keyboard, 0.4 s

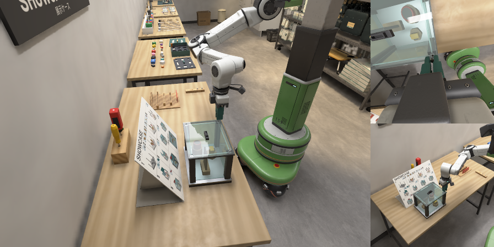R 133 561 796, 0 100 0, -11 0 99, 10. Base. Camera 768, -2 60 80, 100 4 0

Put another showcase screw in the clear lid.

> a1 f6 w1 x10
